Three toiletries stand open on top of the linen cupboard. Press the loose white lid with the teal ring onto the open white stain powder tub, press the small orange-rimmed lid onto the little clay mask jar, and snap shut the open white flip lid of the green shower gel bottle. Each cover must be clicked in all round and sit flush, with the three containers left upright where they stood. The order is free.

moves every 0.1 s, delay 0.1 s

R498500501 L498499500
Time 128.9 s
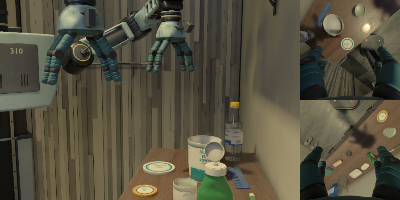C507 R467507401500600500582500557112t519434631i519566631m481566631r481434631e392468409 L515505480500600500418500443112t519566631i519434631m481434631r481566631e486467548

Lt500502499i500498499m500498499r500502499
Lt500510495i500490495m500490495r500510495
Lt500520489i500480489m500480489r500520489
Lt500524484i500476484m500476484r500524484
R497499500 Lt500518487i500480486m500480486r500520486
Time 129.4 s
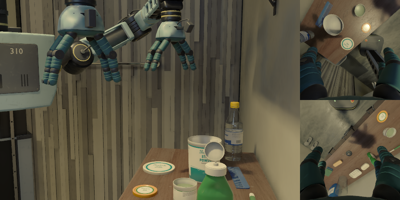C507 R467507401500600500582500557112t519434631i519566631m481566631r481434631e392468409 L515505480500600500418500443112t519581624i519421625m481421625r481579625e486467548

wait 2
Lt500501499
hold
L499500501
L500503502500501499500e499500501
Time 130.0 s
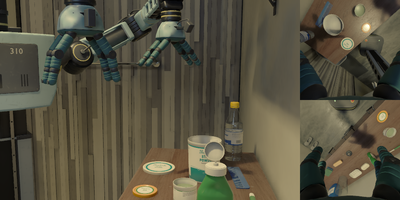C507 R467507401500600500582500557112t519434631i519566631m481566631r481434631e392468409 L515505480500600500418500443112t519595613i519405613m481405613r481595613e486467548

L503508503500501497500e496498503
L506514506499502496500e492496507
L510521510499503494500e488494510
L513528515498505493500e484495515
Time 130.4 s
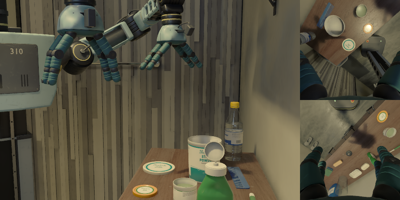C507 R467507401500600500582500557112t519434631i519566631m481566631r481434631e392468409 L517508481502600500417502444112t519595613i519405613m481405613r481595613e485467549

L515535521497506492500e480496518
L514541527496507492500e476498522
L512546533495507492500e472500525
L508551536493507493500e469504528
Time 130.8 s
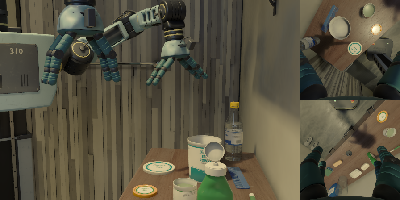C507 R467507401500600500582500557112t519434631i519566631m481566631r481434631e392468409 L522519487510599496414507450112t519595613i519405613m481405613r481595613e479465554

L501554537490507494500e466509530
L494556535488507495500e464514531
L485556530485507495500e462519530
L478553522483507496500e463523528
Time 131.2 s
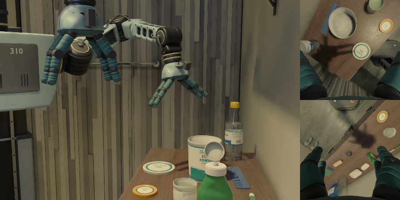C507 R467507401500600500582500557112t519434631i519566631m481566631r481434631e392468409 L523536498516597484411508456112t519595613i519405613m481405613r481595613e468467564

L472549512482506496500e465526525
L470542502481505497500e469527521
L470535495482504497500e473528517
L472527491484503497500e477524513
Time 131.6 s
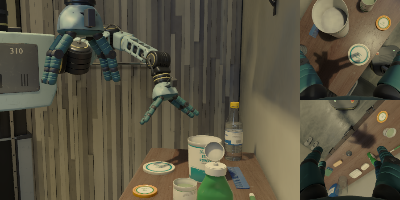C507 R467507401500600500582500557112t519434631i519566631m481566631r481434631e392468409 L516552501519591464408503461112t519595613i519405613m481405613r481595613e456475572

L477519490486502498500e481520510
L483512491490501498500e486514507
L489506494494501499500
hold
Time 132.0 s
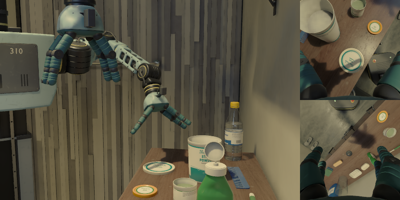C507 R467507401500600500582500557112t519434631i519566631m481566631r481434631e392469409 L509558498520585451407500463112t519595613i519405613m481405613r481595613e449481576

hold
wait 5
L498498501
hold
hold
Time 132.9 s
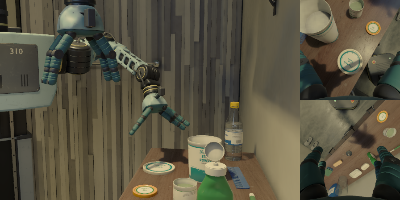C507 R467507401500600500582500557112t519434631i519566631m481566631r481434631e392469409 L508558497520584449407500463112t519595613i519405613m481405613r481595613e448482576

L498499500
hold
hold
L499506500t500492506i500508506m500508506r500492506
L499512500t500486509i500514509m500514509r500486509
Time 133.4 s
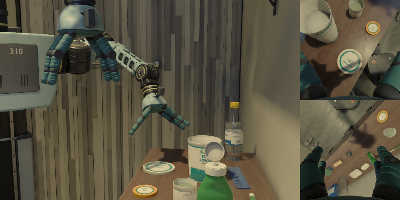C507 R467507401500600500582500557112t519434631i519566631m481566631r481434631e392469409 L508558497520584449407500463112t519594613i519405613m481405613r481594613e448482576

L499518501
L498519501t500489507i500510506m500510506r500490506
L498520501t500489507i500510506m500510506r500490506
L498520500t500494504i500510507m500510507r500490507
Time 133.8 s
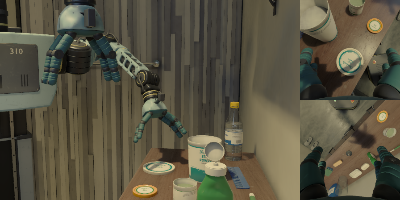C507 R467507401500600500582500557112t519434631i519566631m481566631r481434631e392469409 L508563498520584449407500463112t519580622i519419622m481419622r481581622e450483576

L498520501t500494503i500507504m500507504r500493504
L498520501
L498520501t500490504i500511504m500511504r500488504
L499520500t500499500i500505502m500505502r500495502e513506498
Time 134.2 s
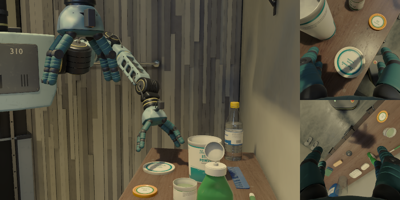C507 R467507401500600500582500557112t519434631i519566631m481566631r481434631e392469409 L508570498520584449407500463112t519571628i519428628m481428628r481572628e454483575

L499520500t500495501i500511504m500511504r500489504e512509498
L499520500t500504499i500496499m500496499r500504499
L499521501
L498522501
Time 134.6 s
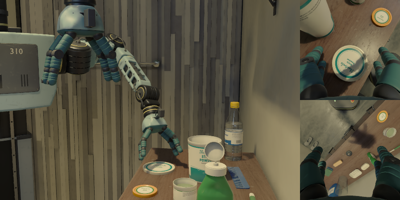C507 R467507401500600500582500557112t519434631i519566631m481566631r481434631e392469409 L508576498520584449407500463112t519567629i519435631m481435631r481564631e458485574

L498522501
L498520500r500502499
L498514500
L499507500
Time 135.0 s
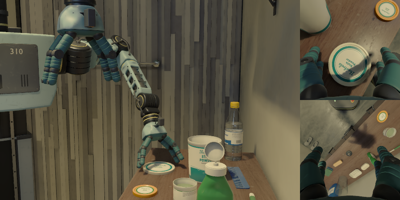C507 R467507401500600500582500557112t519434631i519566631m481566631r481434631e392469409 L508584498520584449407500463112t519571628i519429629m481429629r481570629e463487573

hold
hold
hold
L499501500t500487503i500513503m500513503r500488503
L499502500
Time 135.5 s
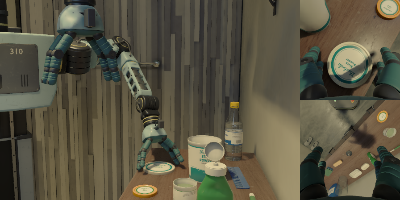C507 R467507401500600500582500557112t519434631i519566631m481566631r481434631e392469409 L508586498520584449407500463112t519571629i519430629m481430629r481571628e464488573

Lt500491502i500510502m500510502r500491502
Lt500495500i500505500m500505500r500493501
Lt500496500i500504500m500500501r500499501
Lt500499501i500503501m500505502r500494502
Lt500498501i500505502m500509503r500491503
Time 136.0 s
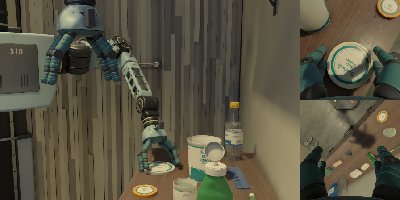C507 R467507401500600500582500557112t519434631i519566631m481566631r481434631e392469409 L508586498520584450407500463097t519556631i519443631m481438631r481562630e464488572

Lt500498501
Lm500509502r500491502
Li500502500
hold
L499499500
L500492500
L501483500
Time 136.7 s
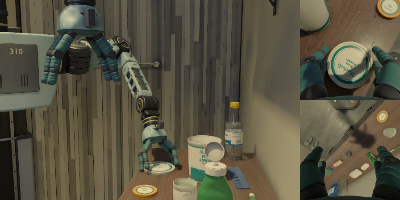C507 R467507401500600500582500557112t519434631i519566631m481566631r481434631e392469409 L508586498520584450407500463090t519555632i519448633m481439631r481561631e464488572

L503472499500499500500e486493505
L504463497e482493506
L508453496500498500500
L510446495500497500500
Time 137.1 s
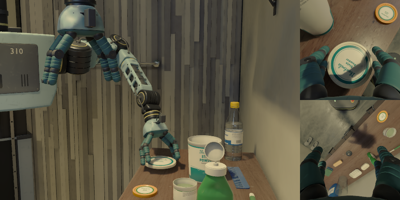C507 R467507401500600500582500557112t519434631i519566631m481566631r481434631e392468409 L509581498520584450407500463090t519555632i519448633m481439631r481561631e461486574

L512440495
L513437494499497500500e483495504
L514437494499497500500e488499503
L516441493499496500500e495501502
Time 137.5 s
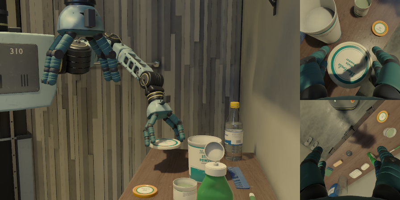C507 R467507401500600500582500557112t519434631i519566631m481566631r481434631e392469409 L513564496521584451408500460090t519555632i519448633m481439631r481561631e454483575

L520460492500495499500
L523482491500495499500
L523501491499495499500
L520511492499496500500
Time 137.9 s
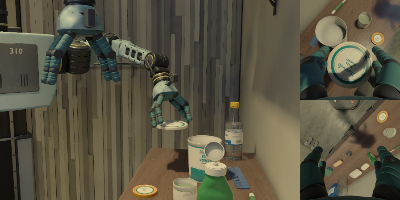C507 R467507401500600500582500557112t519434631i519566631m481566631r481434631e392469409 L518548494524584452410500456090t519555632i519448633m481439631r481561631e455483575

L512510495
L505506498
L501501500500499499500
hold
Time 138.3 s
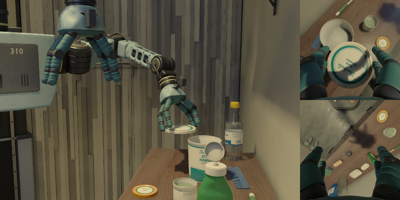C507 R467507401500600500582500557112t519434631i519566631m481566631r481434631e392468409 L525550492525584452412499452090t519555632i519448633m481439631r481561631e461483573

hold
hold
hold
hold
L498499500
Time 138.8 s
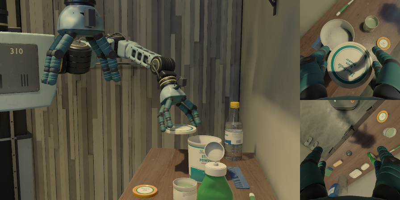C507 R467507401500600500582500557112t519434631i519566631m481566631r481434631e392469409 L525550492526584452412500452090t519555632i519448633m481439631r481561631e461483573

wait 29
L508500496499500499500
L517501492497500498500
L528502487495500497500
L533502484494500497500
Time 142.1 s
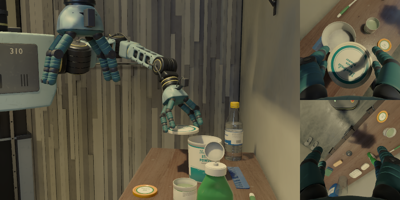C507 R467507401500600500582500557112t519434631i519566631m481566631r481434631e392468409 L528551490527583451412500452090t519555632i519448633m481439631r481561631e463484572

L533502483494500496500
L529502482494500496500
L522502482495500496500
L515502483496499497500
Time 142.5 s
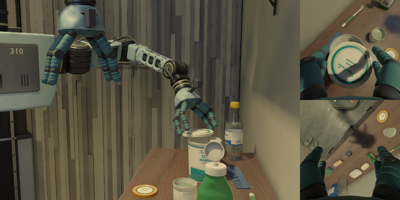C507 R467507401500600500582500557112t519434631i519566631m481566631r481434631e392468409 L539552485529579446412500452090t519555632i519448633m481439631r481561631e471487569

L509504487497499498500
L505505490
L504504492
L503502493
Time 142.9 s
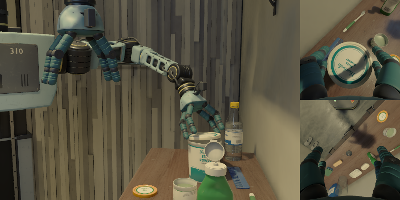C507 R467507401500600500582500557112t519434631i519566631m481566631r481434631e392468409 L542553480531576443412500452090t519555632i519448633m481439631r481561631e475489566

L502501493500500500500
L501501495502500500500
L501502496504500502500
L500503497507500503500
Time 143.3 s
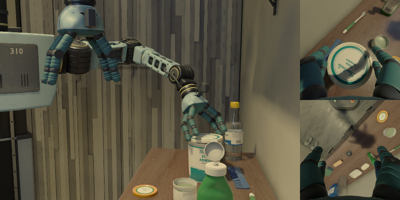C507 R467507401500600500582500557112t519434631i519566631m481566631r481434631e392468409 L543554478531577444412500452090t519555632i519448633m481439631r481561631e478489565

L500504498508500504500
L499505498508500504500
L499503499506500503500
hold
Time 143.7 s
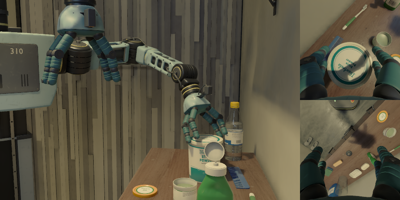C507 R467507401500600500582500557112t519434631i519566631m481566631r481434631e392468409 L544556478527582450412500452090t519555632i519448633m481439631r481561631e481489562

hold
L499500500
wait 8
Lt500501500i500498500m500507502r500493502
Lt500507499i500491499m500501501r500500501
Lt500513497i500485497m500494499r500506499
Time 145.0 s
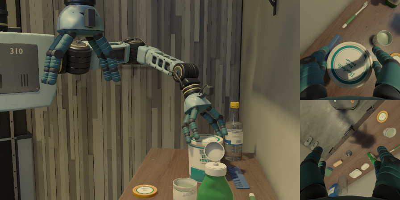C507 R467507401500600500582500557112t519434631i519566631m481566631r481434631e392468409 L544556478526584452412500452091t519555632i519448633m481438631r481561631e482490561

Lt500512497i500485496m500493498r500507498
Lt500508498i500490497m500493498r500507498
Lm500497499r500504499
hold
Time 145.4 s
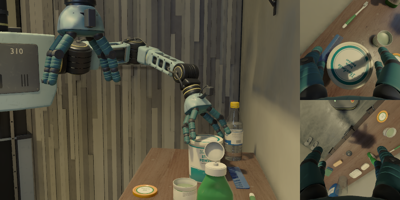C507 R467507401500600500582500557112t519434631i519566631m481566631r481434631e392468409 L544556478526584452412500452112t519568630i519433630m481432630r481568630e482490561

Li500499500
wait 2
L499494500
L498489500
L498486500
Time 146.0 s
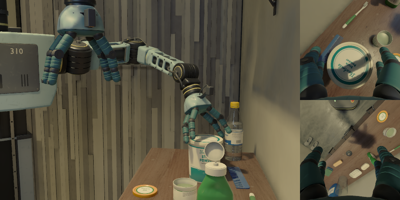C507 R467507401500600500582500557112t519434631i519566631m481566631r481434631e392468409 L544556478526584452412500452112t519569629i519431629m481431629r481570629e482490561

L499486501e499503501
L499490501
hold
hold
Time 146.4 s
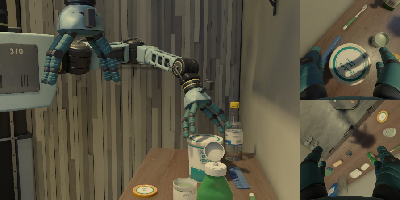C507 R467507401500600500582500557112t519434631i519566631m481566631r481434631e392469409 L544552478526584452412500452112t519569629i519431629m481431629r481570629e481490562

hold
Lt500494502i500506502m500505502r500494502
Lt500488502i500512502m500511502r500488502
Lt500489501
Lt500488500i500513500m500513500r500487500
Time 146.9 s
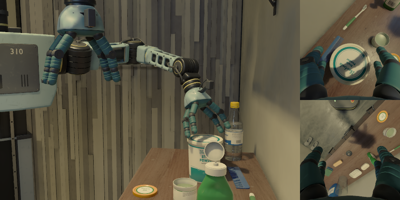C507 R467507401500600500582500557112t519434631i519566631m481566631r481434631e392469409 L544552478526584452412500452106t519561631i519438631m481438631r481562631e481490562

Lt500489500i500511500m500511500r500488500
Lt500497501i500505501m500505501r500495501
Lt500487501i500520501m500520501r500480501
Lt500496500i500506500m500506500r500494500
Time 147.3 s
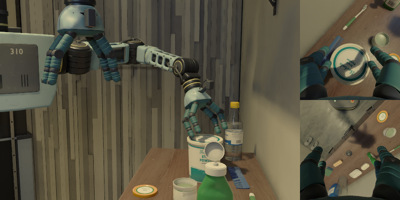C507 R467507401500600500582500557112t519434631i519566631m481566631r481434631e392469409 L544552478526584452412500452085t519551632i519449632m481449632r481551632e481490562

Lt500486499i500520499m500520499r500480499
Lt500504499i500494499m500494499r500506499
Li500492499m500492499
Lr500511499
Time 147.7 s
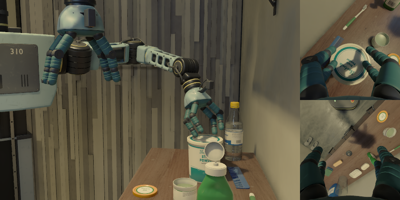C507 R467507401500600500582500557112t519434631i519566631m481566631r481434631e392469409 L544552478526584452412500452062t519541632i519463632m481462632r481537632e481490562

hold
hold
hold
L499502500
L499505500
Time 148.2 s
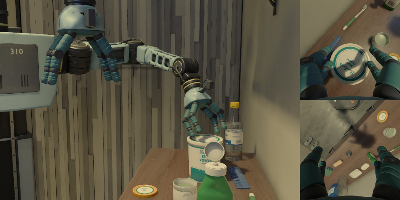C507 R467507401500600500582500557112t519434631i519566631m481566631r481434631e392469409 L544552478526584452412500452079t519548631i519452631m481452631r481548631e481490562

L498508500
L498509500
L498510500
L498512500
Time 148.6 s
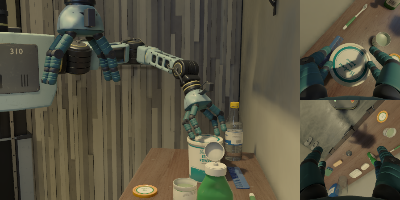C507 R467507401500600500582500557112t519434631i519566631m481566631r481434631e392469409 L544553478527584452412500452080t519548631i519452631m481452631r481548631e481490562

L499516501
L500518501501500501500r500502501
L500518501m500502501
Lr500503501
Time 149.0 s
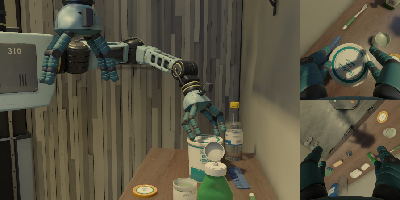C507 R466506401500600500582500557112t519434631i519566631m481566631r481434631e393469409 L543554478527583452412500452080t519548631i519452631m481450630r481547630e482490561

Lm500503501
Lr500504501
Lm500504502r500505502
hold
L500512501m500505502r500506502
L501503501r500506501
L499492500m500506502r500507501
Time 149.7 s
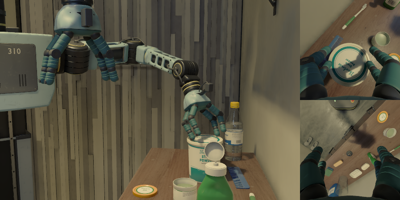C507 R466507401500600500582500557112t519434631i519566631m481566631r481434631e393469409 L543553478526584452412500452080t519548631i519452631m481450631r481546632e482490561

L496481498500498500500r500507500
L485472491500495500500m500504501
L470467483501490500500m500500499r500499499
L456473475502485501500m500497499r500497499e501497499
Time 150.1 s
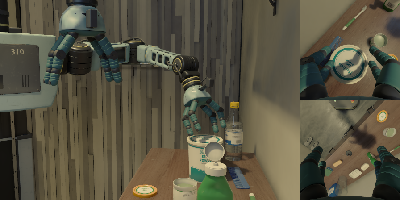C507 R467507401499600500582500557112t519434631i519566631m481566631r481434631e392469409 L542549476527584453414499449080t519548631i519452631m481455633r481553632e481490562

R497500500 L447481468502481502500m500497499r500496499e509502492
L442492464502480502500
L440502463502479502500
L442516465502480502500
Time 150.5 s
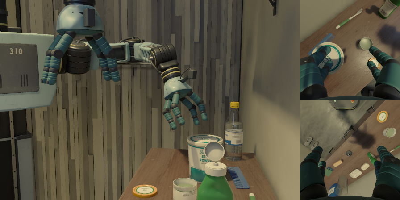C507 R467507401500600500582500557112t519434631i519566631m481566631r481434631e392469409 L526543467533586462425500434080t519548631i519452631m481452631r481548631e482489561

L446531468501482502500
L453542472501484502500
L460551476501487502500
L467551480501489501500
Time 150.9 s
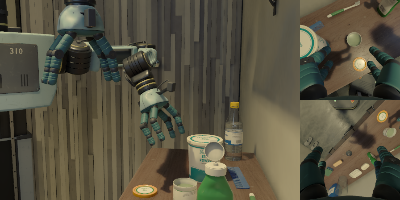C507 R467507401500600500582500557112t519434631i519566631m481566631r481434631e392468409 L511551458538587470438500422080t519548631i519452631m481452631r481548631e492494550

L473547484500491501500
L479536489500493501500
L486522494
hold
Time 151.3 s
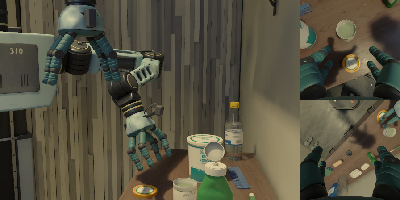C507 R467507401500600500582500557112t519434631i519566631m481566631r481434631e392468409 L502567452540588475448500415080t519548631i519452631m481452631r481548631e499502538

hold
hold
hold
L497510501t500504500i500496500m500496500r500504500
L495520503
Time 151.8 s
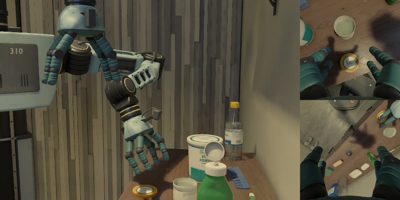C507 R467507401500600500582500557112t519434631i519566631m481566631r481434631e392468409 L501569451540588476448500414080t519548631i519452631m481452631r481548631e500504536

L493529504r500503500
L493531504t500501500
L494530503
L496527502
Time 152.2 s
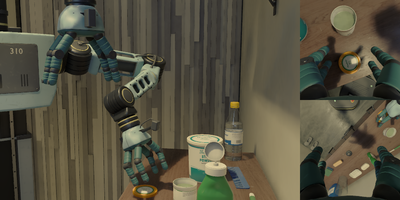C507 R467507401500600500582500557112t519434631i519566631m481566631r481434631e392468409 L500576452540588476448500414087t519552631i519449631m481448631r481551631e500506535

L497522501
L497518501
L498512501
hold
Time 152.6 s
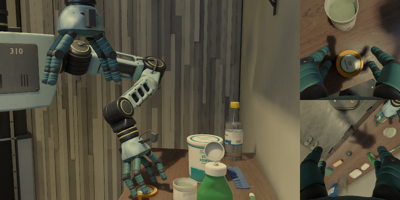C507 R467507401500600500582500557112t519434631i519566631m481566631r481434631e392468409 L499585452540588476448500414087t519552631i519449631m481448631r481551631e500509534

hold
hold
hold
L499501500t500489500i500511500m500511500r500489500
hold
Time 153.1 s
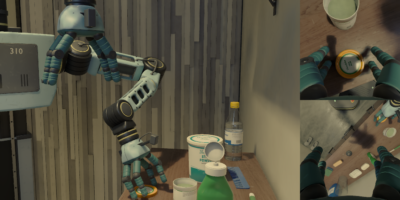C507 R467507401500600500582500557112t519434631i519566631m481566631r481434631e392468409 L499586453540588476448500414087t519552631i519449631m481448631r481551631e500510533

L499502500t500499500i500502500m500503500r500497500
Lt500495500i500509500m500511500r500489500
Lt500489499i500517499m500520499r500481499
Lt500484499i500523498m500525498r500476498
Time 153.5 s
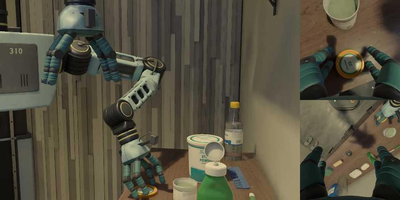C507 R467507401500600500582500557112t519434631i519566631m481566631r481434631e392468409 L499586453540588476448500414067t519542631i519459631m481454631r481543631e500510533

Lt500489499m500522498r500479498
Lt500507500i500489500m500502500r500501500
Lm500503500
hold
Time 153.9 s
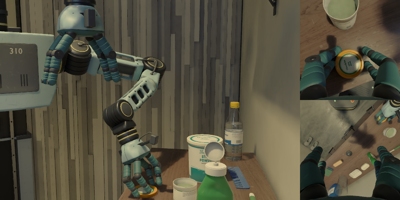C507 R467507401500600500582500557112t519434631i519566631m481566631r481434631e392469409 L499586453540589476448500414049t519535631i519470631m481457631r481541631e500510533

Lr500499500
L499501500
L500494500m500504500
L502485499500501500500m500504501r500497501
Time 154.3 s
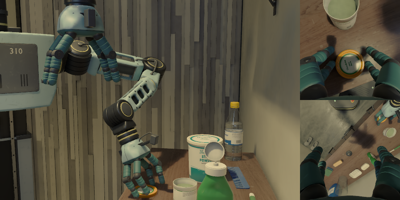C507 R467507401500600500582500557112t519434631i519566631m481566631r481434631e392469409 L499586453540589476448500414065t519541631i519460631m481458631r481542631e500510533

L506473497500502499500
L510464495500504499500
L516462493500506499500m500504500r500495500
L521463490500507500500m500505500
